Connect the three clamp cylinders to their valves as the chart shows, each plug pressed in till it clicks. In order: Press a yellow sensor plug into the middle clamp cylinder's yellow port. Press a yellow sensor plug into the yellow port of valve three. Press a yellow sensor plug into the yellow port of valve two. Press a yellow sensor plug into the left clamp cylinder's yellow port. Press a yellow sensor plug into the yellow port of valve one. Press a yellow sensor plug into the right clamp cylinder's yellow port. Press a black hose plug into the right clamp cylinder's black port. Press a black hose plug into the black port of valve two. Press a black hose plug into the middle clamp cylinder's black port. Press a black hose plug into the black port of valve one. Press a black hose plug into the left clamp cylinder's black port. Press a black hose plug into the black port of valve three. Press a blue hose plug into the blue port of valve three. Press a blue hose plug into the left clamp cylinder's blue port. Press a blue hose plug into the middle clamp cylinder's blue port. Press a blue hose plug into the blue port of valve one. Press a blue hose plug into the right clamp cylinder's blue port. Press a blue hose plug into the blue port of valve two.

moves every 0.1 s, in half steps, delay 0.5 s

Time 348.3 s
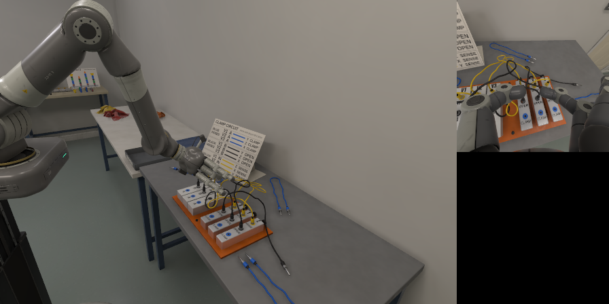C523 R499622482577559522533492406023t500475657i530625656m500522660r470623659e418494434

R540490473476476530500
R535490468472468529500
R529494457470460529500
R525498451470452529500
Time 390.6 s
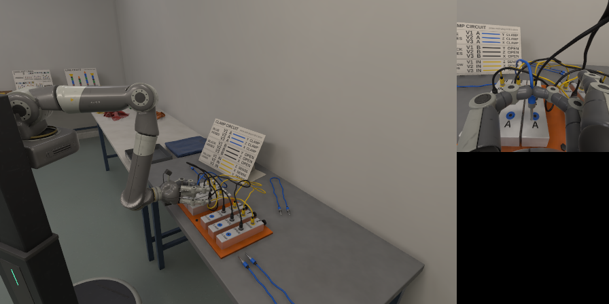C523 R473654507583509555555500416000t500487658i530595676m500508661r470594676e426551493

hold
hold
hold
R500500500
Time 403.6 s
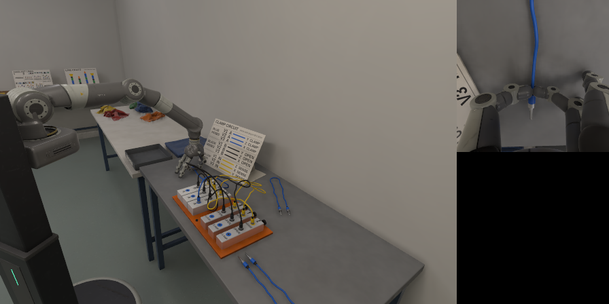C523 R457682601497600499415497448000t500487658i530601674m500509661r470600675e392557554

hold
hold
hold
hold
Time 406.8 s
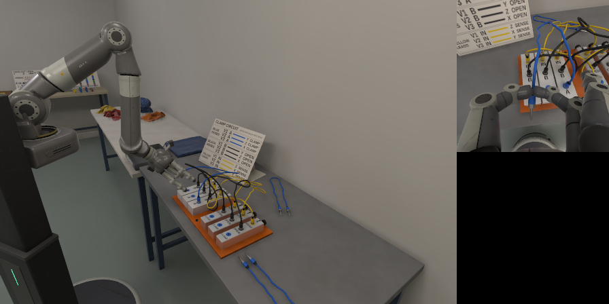C523 R453646521568562539543508410000t500487658i530600675m500509661r470598675e408508511

R578522408508516462500
R594524430507514466500e515588419
R596524456506512475500e509570456
R590522477505508481500e507556481
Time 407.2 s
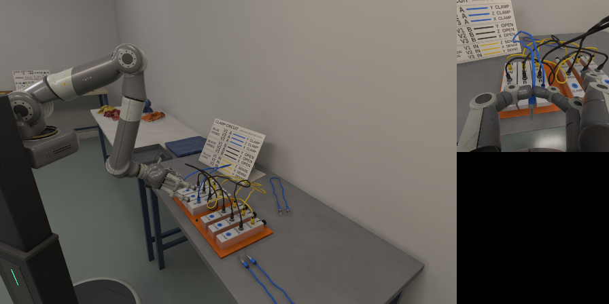C523 R457647503581543540542506410000t500487658i530600675m500509661r470598675e419522495

R578520492504506485500e506548499
R561518500503504491500e503540506
R546514507503504493500e502528512
R532510507e501522508
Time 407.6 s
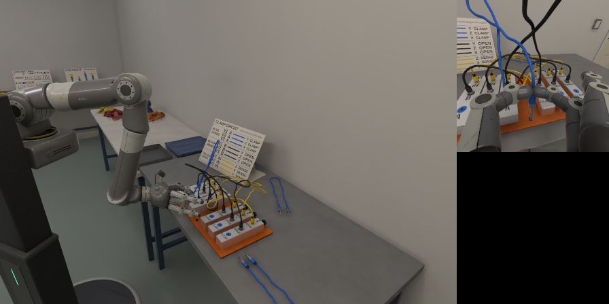C523 R473651483593517532532500405000t500487658i530600675m500509661r470598675e426542471

R515504506e501510504
R506500501500500500500e500504502
Re501502504
hold
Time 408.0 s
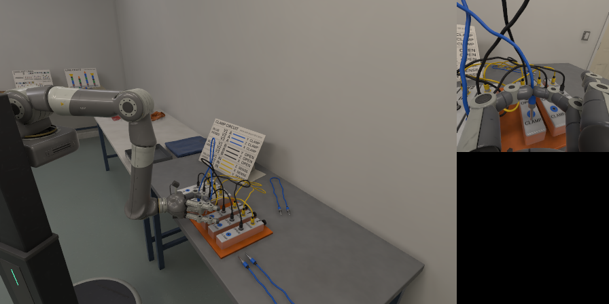C523 R489655480596505529529499404000t500487658i530600675m500509661r470598675e427553469

hold
hold
hold
R500494500
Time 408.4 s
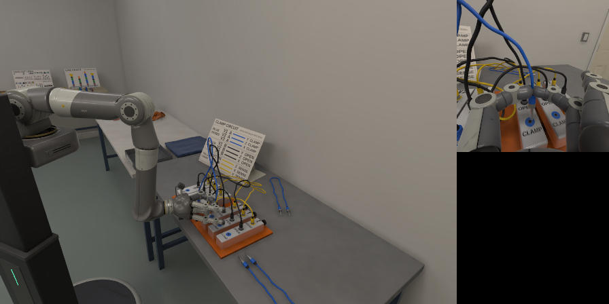C523 R494656481596502528528499404000t500487658i530600675m500509661r470598675e427556470

hold
R500498500
R500504502
R503508504502500500500
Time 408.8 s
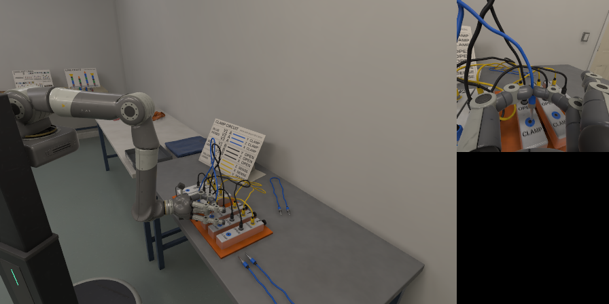C523 R494656481596503528528499404000t500487658i530600675m500509661r470598675e427556470

R503510504
R500510502
R500510502
R500508500
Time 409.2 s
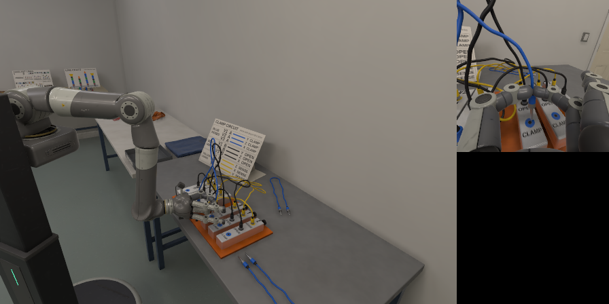C523 R494655481596503528528499404000t500487658i530600675m500509661r470598675e427555470

R496506499
R491504497
R489502496
R489500496
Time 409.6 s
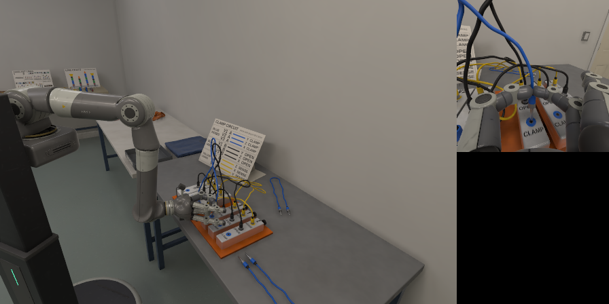C523 R494658482596502528528500404000t500487658i530600675m500509661r470598675e427557470

R487502494
R487502494
R487500494
R487502494
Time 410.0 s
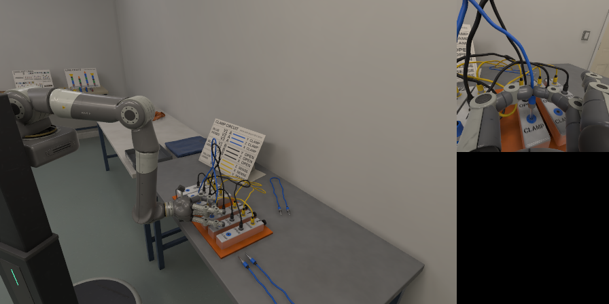C523 R493659482596502528528500404000t500487658i530600675m500509661r470598675e427559470

R487504494499500504500
R489506496497500505500
R495506497495500505500m500473480r500500499
R498508498495500505500
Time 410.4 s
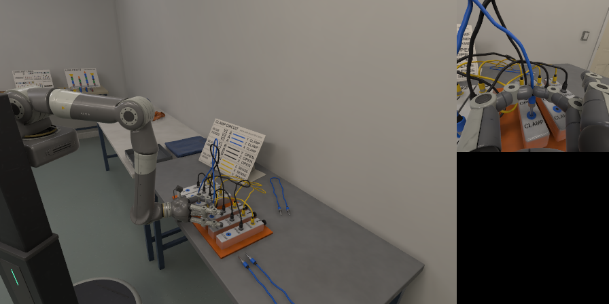C523 R492659481596502528528500404000t500487658i530600675m500509661r470598675e427559468

R495510497495500507500
R495512497495500507500r500497501
R495512497495500507500
R495514497495500507500
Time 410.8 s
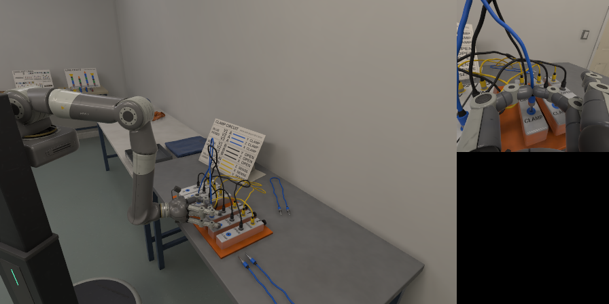C523 R490660480596503528528500404000t500487659i530600675m500509661r470598675e427559467

R495514497495500505500
R495514497495502505500
R493514497495502507500e501498520
R494516499495500509500
